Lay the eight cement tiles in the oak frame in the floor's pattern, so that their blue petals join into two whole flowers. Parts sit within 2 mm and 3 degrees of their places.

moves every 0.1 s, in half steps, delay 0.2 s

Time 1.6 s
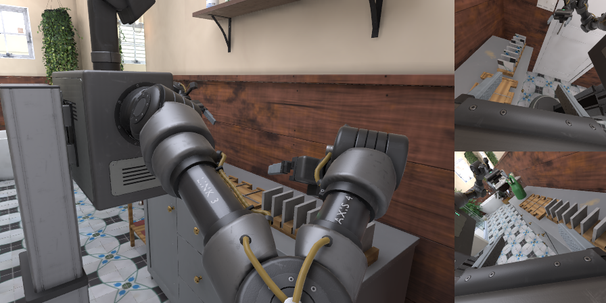C514 R537553405473534590595526518110e513555300 L474542522557550435425499434110e379537572

hold
B495500500
B482500500
B471500500
B468500500
B476500500
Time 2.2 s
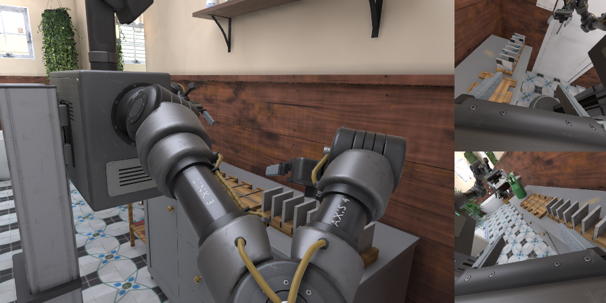C514 R532554401473535590595527518110e508555296 L470543519557550435425498434110e374537567

B490500499
B499500493
B501500483
B501500472
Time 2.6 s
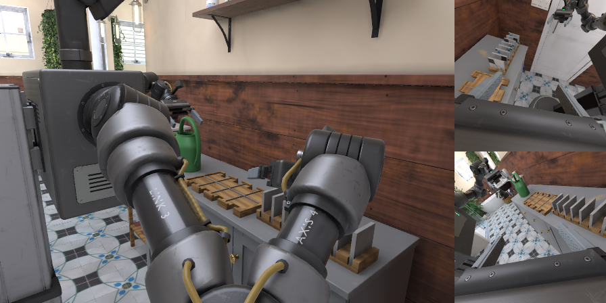C514 R526553396474534590595526517110e502555292 L464542513557550435425499434110e370537564

R492496490 L494494490 B499500462
B498500454
R500500496 B499500446
B499500439
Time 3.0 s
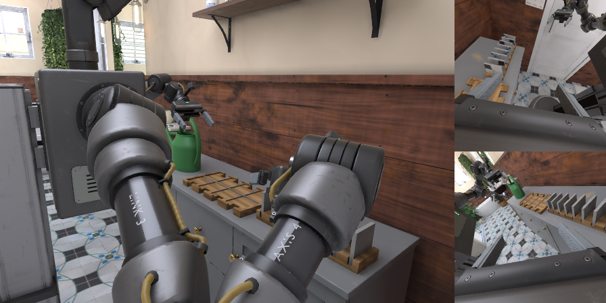C514 R523553382484534593596526507110e488555282 L475542506549550429418499443110e387537566

B499500434
L500500498 B499500429
B498500424
R498500496 B498500422
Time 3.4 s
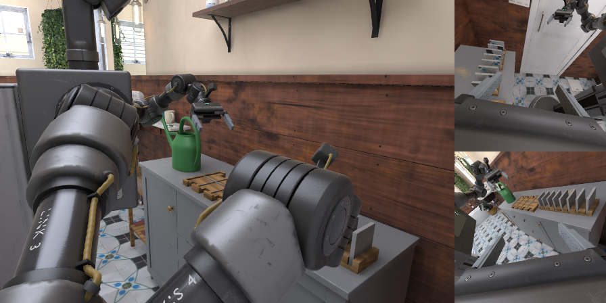C514 R516553359503534594596526488110e461555268 L494542490534550420408499460110e419537567

B498500421
B498500421
B498500422
B499500426
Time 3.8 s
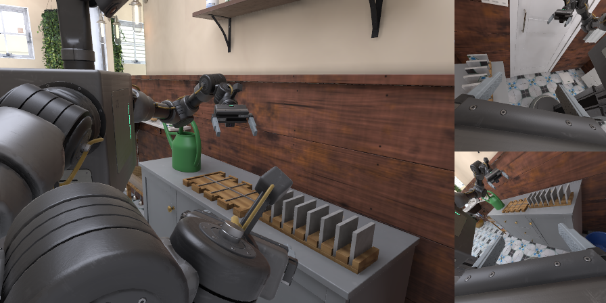C514 R500553334525534590590526465110e424555258 L510542466514550414401499484110e456537559

B499500429
B498500435
B498500441
B499500450
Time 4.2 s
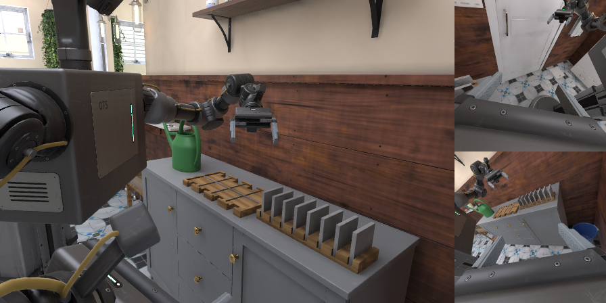C514 R481553314544534583580526446110e391555257 L519542442495550414400499505110e486537544

B499500457
R502500502 L500500502 B499500466
B500500476
B500500486
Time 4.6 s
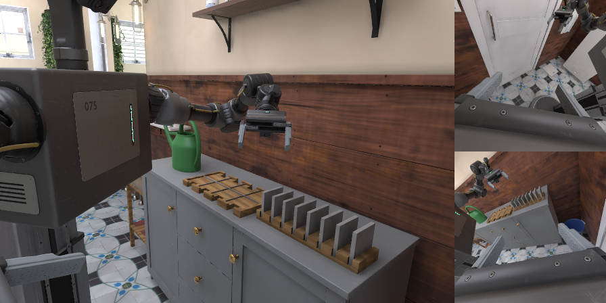C514 R467553305555534576572526436110e370555261 L522542426483550415402499519110e503537532

R502500504 L500500504
hold
L500500502
hold
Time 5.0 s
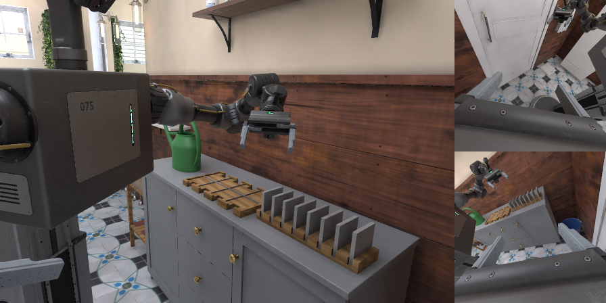C514 R464553304557534575571526434110e366555261 L522542424481550415402499521110e506537529

R500500498
hold
hold
hold
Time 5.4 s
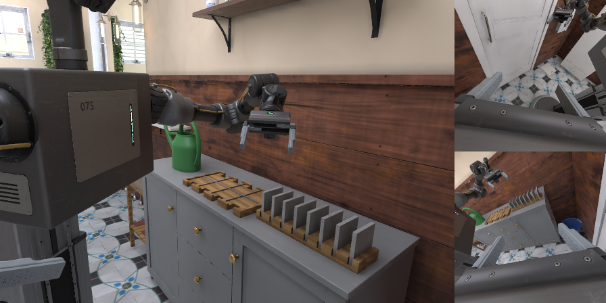C514 R465553304557534575571526434110e366555261 L522542424481550415402499521110e506537529

R500494500 L500496500
R500484500e500484500 L500484500e500484500
R500472500e500470500 L500470500e500470500
R500460500e500460500 L500458500e500460500
R498450500e502456498 L498450500e502454498
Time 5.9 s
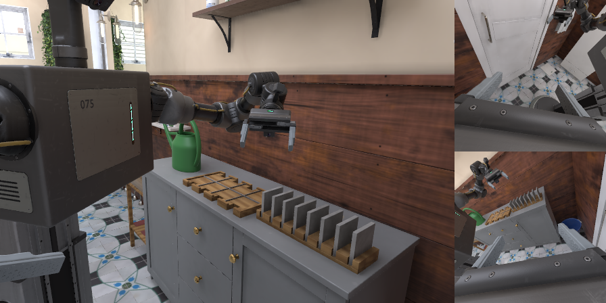C514 R465550304557534575571526434110e367551261 L522539424481550415402499521110e506534529

R500448500e502454498 L500448500e502452500
R500456500e500458500 L500456500e500458500
R500460500e500460500 L500462500e500462500
R500460500e500460500 L500460500e500460500
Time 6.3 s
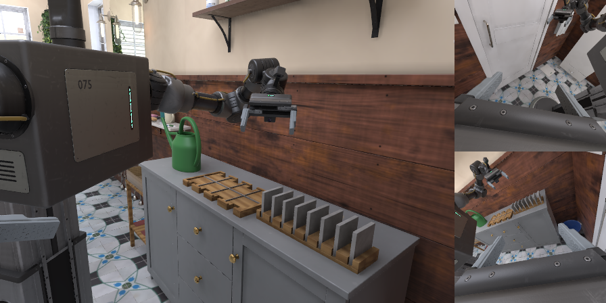C514 R465540304557534575571526434110e367542261 L522528424481550415402499521110e507524529

R500460500e500460500 L500458502e500460500
R500460500e500460500 L500460502e500460500
R500460500e500462500 L500462500e500460500
R500460500e500462500 L500462500e500460500
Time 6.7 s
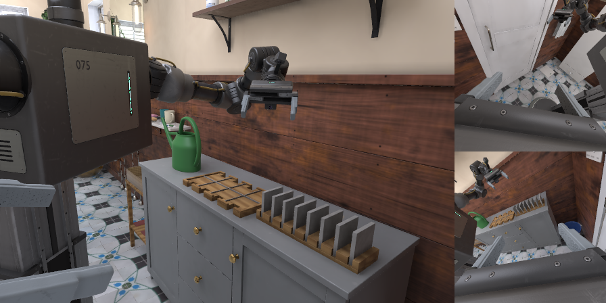C514 R465531304557534575571526434110e367533261 L522519424481550415402499521110e507515529

R500462500e500462502 L500462500e500460500
R500460502e498458502 L500460500e500458500
R500464502e498458502 L500462500e498460500
R498474500e496464502 L500472500e496466502
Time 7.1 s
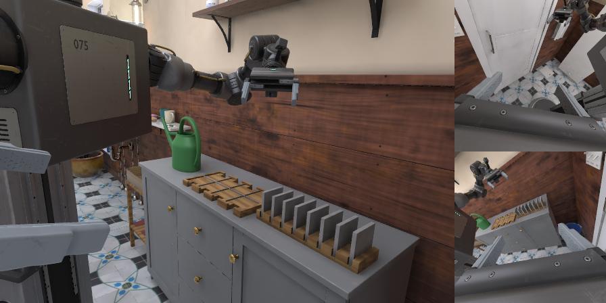C514 R465522304557534575571526434110e367525261 L522511424481550415402499521110e506507529

R498488500 L498488500
R500496500
hold
L502498500
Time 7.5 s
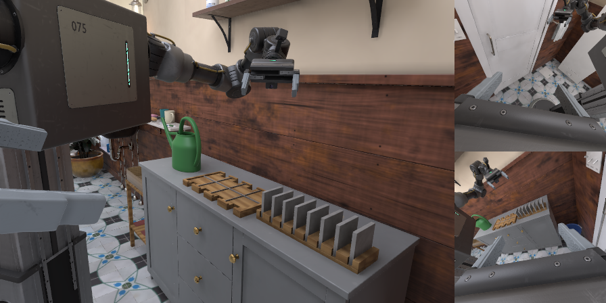C514 R464519304557534575571526434110e366520261 L522508424481550415402499521110e506502530

hold
hold
L497492516500498498500
L493484538502494496500
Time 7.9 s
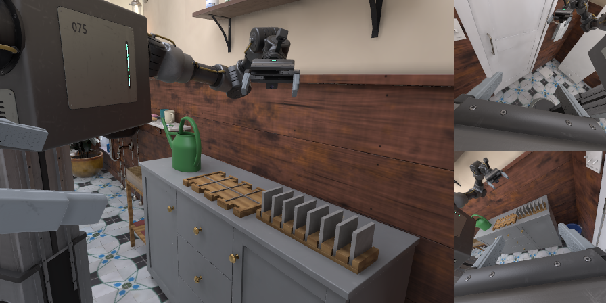C514 R465519304557534575571526434110e366520261 L522508424481550415402499521110e506502530

L492480560504490494500
L491476574504486492500
L492478590504482490500
L492484600506480490500
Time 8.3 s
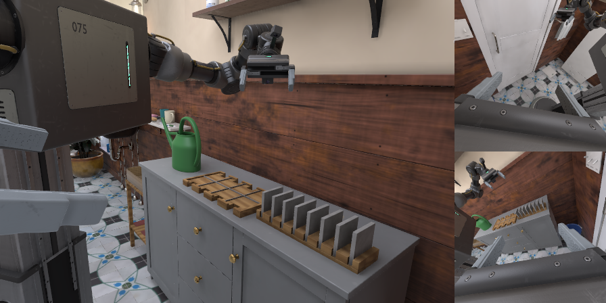C514 R465519304557534575571526434110e366520261 L521504435490552415401503514110e496497540

L492496606506480490500
L496506604506478488500
L498520602507478486500e341362540
L502532602507476486500
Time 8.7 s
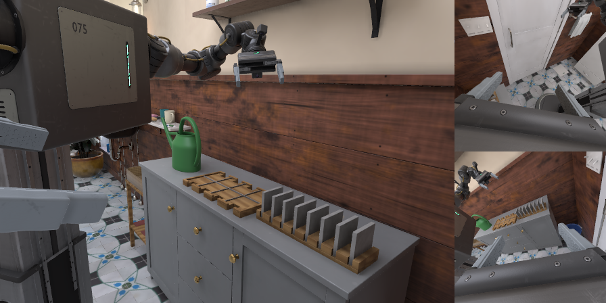C514 R465519304557534575571526434110e367520261 L520503458508556417401511498110e466478557

L508546600505474486500
L512560596506474488500
L513572588504476490500
L515582577504476490500
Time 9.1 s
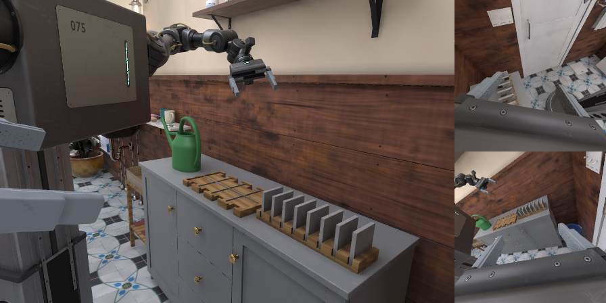C514 R464519304557534575571526434110e366520261 L521512479528558424404522481110e442460558

L515590567504478492500
L516594559502480494500
L516598549500482496500
L516600543498482496500
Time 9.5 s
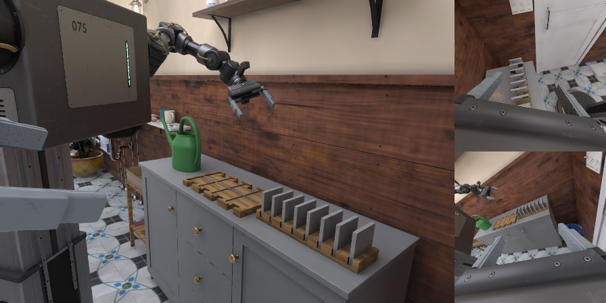C514 R464519304557534575571526434110e366520261 L524531494544557430410528466110e439461559

L517602537496484498500
L519606533494484500500
L517606527492486502500
L517606523490488502500
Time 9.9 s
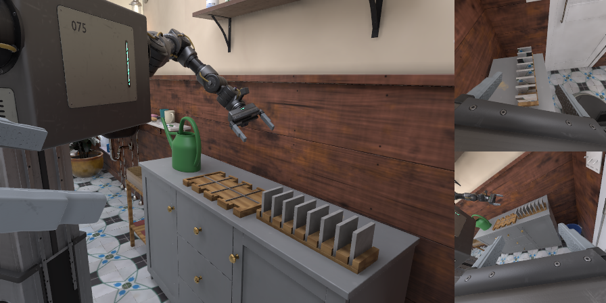C514 R464519304557534575571526434110e366520261 L528553502553554434415528455110e447470560

L519606517488488504500
L518608511486490507500
L518608507480490511500
L516606503476492513500
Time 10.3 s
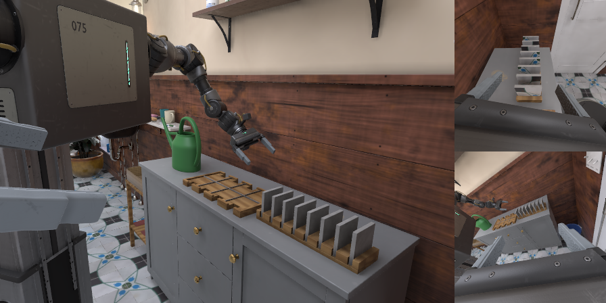C514 R464519304557534575571526434110e366520261 L532576507556550434418521446110e461485558

L514598497476492513500
L512588494476494513500
L508572494482496509500
L506562494e521574465
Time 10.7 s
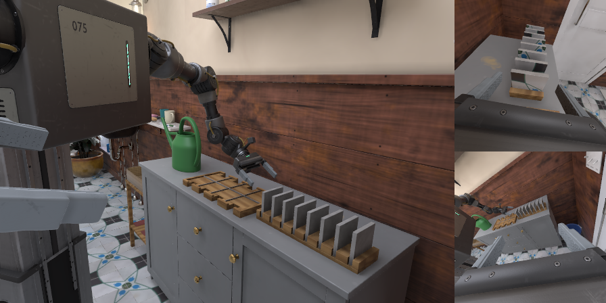C514 R465519304557534575571526434110e366520261 L535597507555543428420503440110e474507551

L504546496
L502528498
L500516500
L502508500
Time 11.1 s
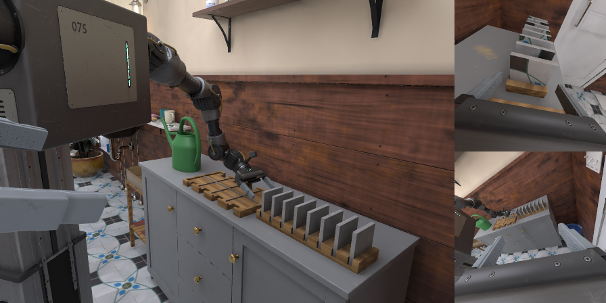C514 R465519304557534575571526434110e366520261 L536608506555541427420500440110e477519545

hold
L500502500
hold
hold
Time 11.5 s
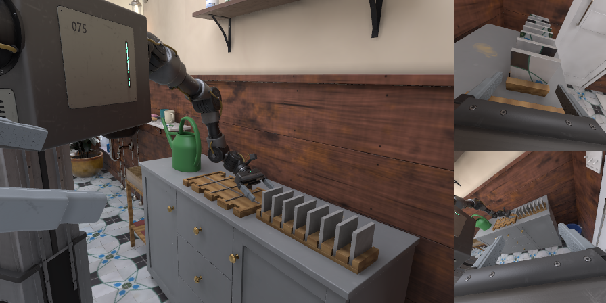C514 R465519304557534575571526434110e366520261 L536609506555541428420500439110e477521545

L511508484
L523516467
L525518467
L519512477
